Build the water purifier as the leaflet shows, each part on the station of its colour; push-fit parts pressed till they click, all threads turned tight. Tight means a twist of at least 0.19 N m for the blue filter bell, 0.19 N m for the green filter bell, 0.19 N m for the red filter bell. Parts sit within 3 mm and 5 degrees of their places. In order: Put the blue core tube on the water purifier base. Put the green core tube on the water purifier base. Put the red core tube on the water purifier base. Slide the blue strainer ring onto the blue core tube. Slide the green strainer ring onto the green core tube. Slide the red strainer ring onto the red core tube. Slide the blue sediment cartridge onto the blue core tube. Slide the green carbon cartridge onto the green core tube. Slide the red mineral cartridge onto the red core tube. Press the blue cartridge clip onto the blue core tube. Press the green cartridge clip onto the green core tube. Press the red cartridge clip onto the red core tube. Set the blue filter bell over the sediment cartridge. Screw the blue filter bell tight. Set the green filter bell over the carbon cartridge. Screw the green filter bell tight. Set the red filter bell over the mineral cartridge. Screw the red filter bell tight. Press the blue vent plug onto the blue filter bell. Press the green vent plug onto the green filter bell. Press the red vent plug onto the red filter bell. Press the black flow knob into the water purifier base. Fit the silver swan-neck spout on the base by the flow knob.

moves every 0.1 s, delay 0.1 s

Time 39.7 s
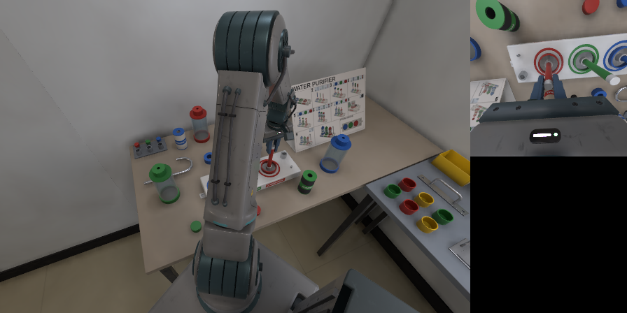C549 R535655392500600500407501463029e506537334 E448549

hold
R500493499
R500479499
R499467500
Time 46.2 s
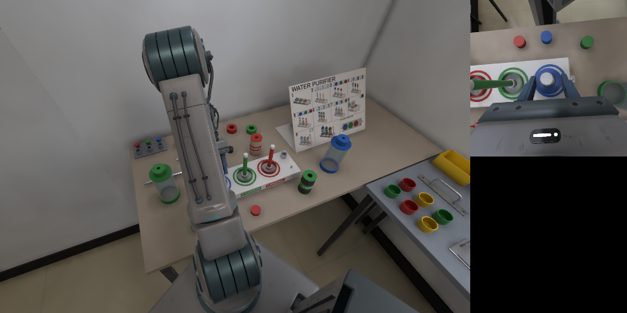C549 R484666370519587454407500462050e475546342 E448549

hold
hold
hold
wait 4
R500506499
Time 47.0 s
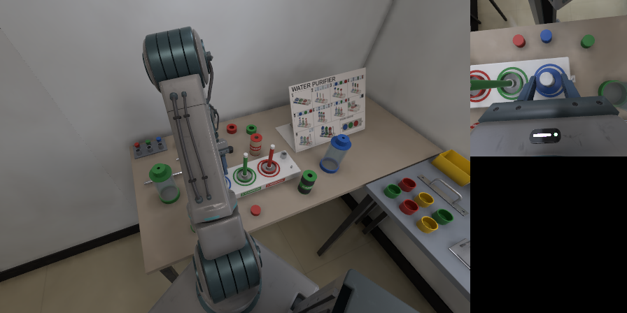C549 R484667370519587454407500462050e475546343 E448549

R500511498
R500513499
R500511500
R500508500
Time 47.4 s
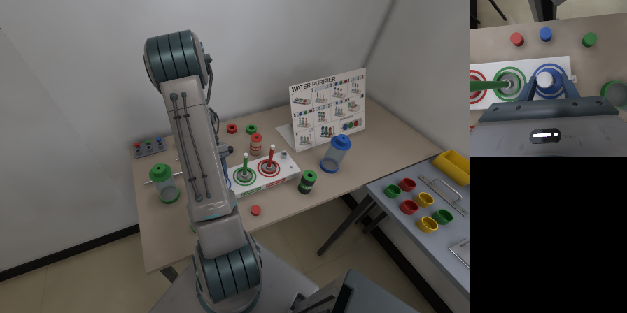C549 R484671369519587454407500462050e475548345 E448549

R500506500
R500505500
R500505500
R500504500
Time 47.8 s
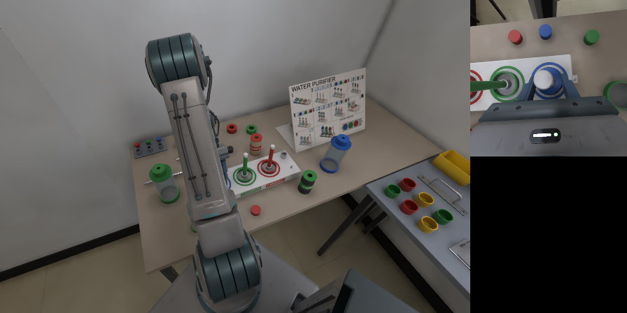C549 R484674369519587454407500462050e474550347 E448549

R500503500
R500502500
hold
hold
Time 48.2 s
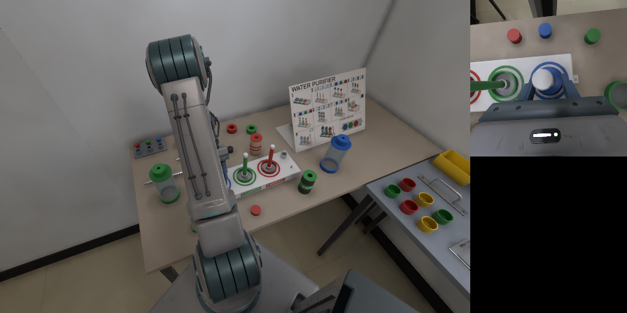C549 R484675369519587454407500462050e474551347 E448549

hold
R500504500
R500507500
R500507500
R500504500500500500517
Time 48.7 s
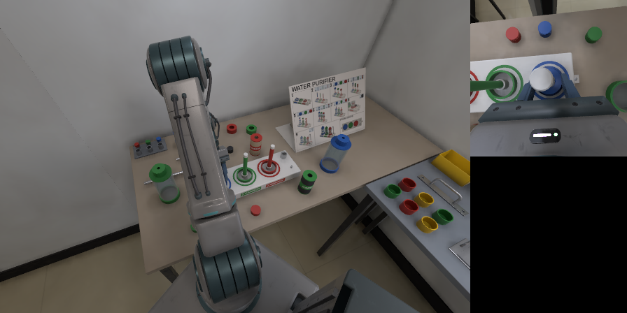C549 R484676369519587454407500462050e474552348 E448549

hold
hold
hold
R500498500
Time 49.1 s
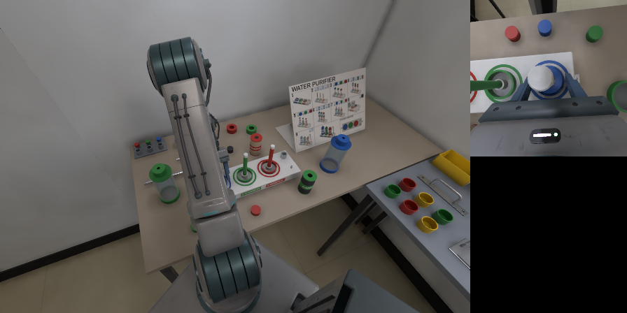C549 R484677370519587454407500462067e474552349 E448549

R501490501
R501481503
R501482511500496500503
R502490521500492500500
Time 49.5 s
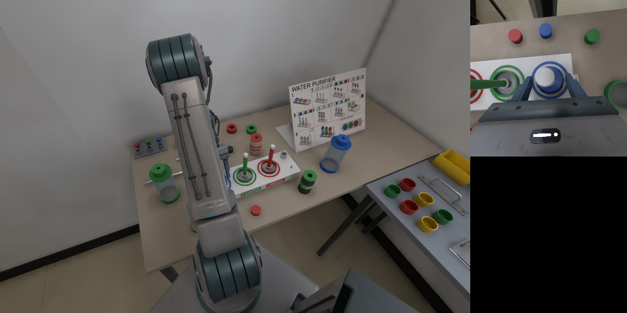C549 R484672370519587454408500462067e474550347 E448549

R504499534500488500500
R506503543500485500500
R507504547500483500500
R508504547500481500500
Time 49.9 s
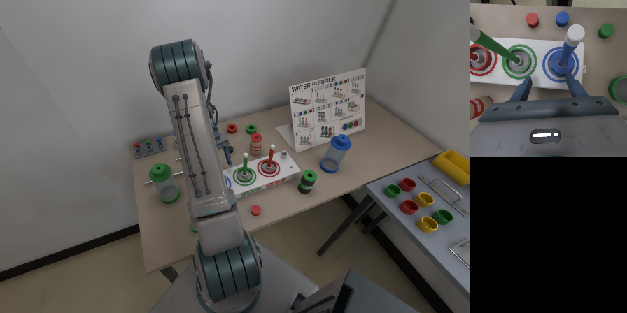C549 R486671385527587458416500446070e474553350 E448549

R509504546500481500500
R510504544500481500500
R510504543500481500500
R511504542500480500500
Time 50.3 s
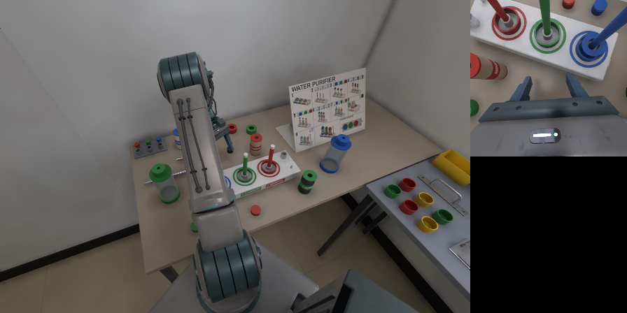C549 R490673403537587466433499426070e474562357 E448549

R513504542501481500500
R514504541501481500500
R515503540501481500500
R516504539500481500500
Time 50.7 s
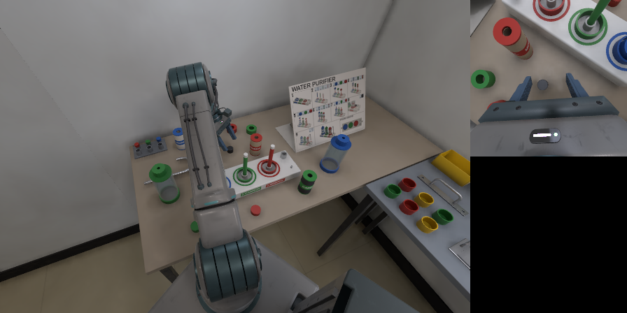C549 R495675420545587478456500410070e475570362 E448549

R519504539500481500500
R522504539500480500500
R524503538501480500500
R527503537501481500500
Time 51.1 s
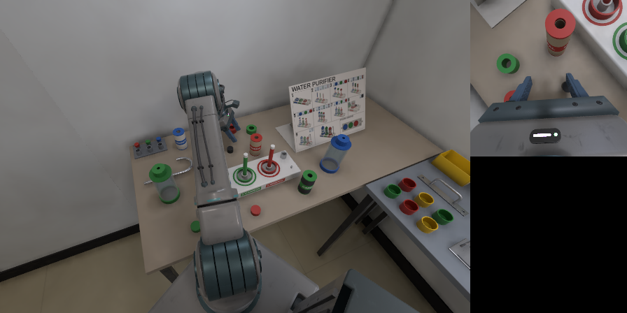C549 R503676436549587490482499402070e479577367 E448549

R529504538501481500500
R529505539500481500500
R527504536500483500500
R524505531501486500500
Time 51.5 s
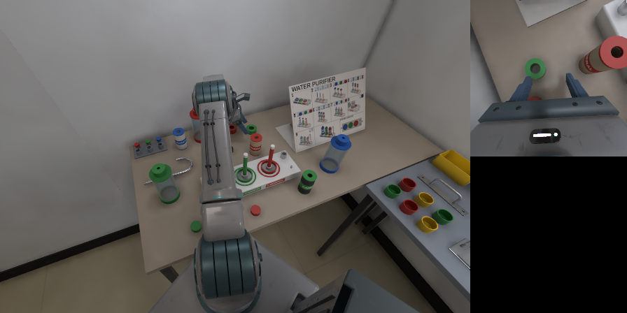C549 R515678452550587504508499400070e486585371 E448549

R517508521501491500500
R510511513500494500500
R504508506
hold
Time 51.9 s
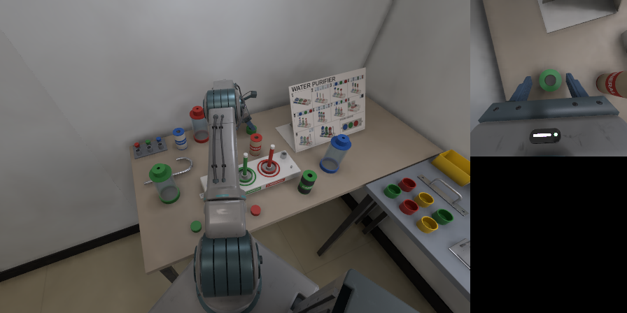C549 R521681460549587510521499402070e492592374 E448549

R499500500501500500500
hold
hold
hold
R501505498
